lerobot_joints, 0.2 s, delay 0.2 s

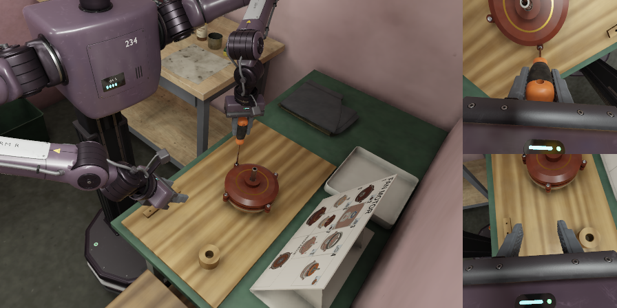R joints 112 55 -125 121 -30 20 71, 419 -56 210, 0 67 -74, 100 0 0, 52. L joints 131 57 -126 129 -76 15 -57, 376 234 227, 0 0 -100, -57 -82 0, 32. Torso joints 813. Base. Camera 865 -371 924, -45 53 -72, 70 71 8
{"right_j1.pos": 112.0, "right_j2.pos": 55.0, "right_j3.pos": -124.8, "right_j4.pos": 120.7, "right_j5.pos": -30.4, "right_j6.pos": 20.1, "right_j7.pos": 70.6, "right_grip.pos": 47, "left_j1.pos": 130.6, "left_j2.pos": 57.2, "left_j3.pos": -126.3, "left_j4.pos": 129.5, "left_j5.pos": -75.8, "left_j6.pos": 15.1, "left_j7.pos": -57.3, "left_grip.pos": 29, "t1.pos": 813.1, "forward.pos": 0.0, "left.pos": 0.0, "turn_left.pos": 0.0}

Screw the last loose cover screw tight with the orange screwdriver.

{"right_j1.pos": 112.0, "right_j2.pos": 54.9, "right_j3.pos": -124.7, "right_j4.pos": 120.6, "right_j5.pos": -30.4, "right_j6.pos": 20.2, "right_j7.pos": 70.6, "right_grip.pos": 47, "left_j1.pos": 130.2, "left_j2.pos": 56.8, "left_j3.pos": -126.9, "left_j4.pos": 128.8, "left_j5.pos": -75.4, "left_j6.pos": 15.0, "left_j7.pos": -85.3, "left_grip.pos": 0, "t1.pos": 812.8, "forward.pos": 0.0, "left.pos": -0.1, "turn_left.pos": 0.0}
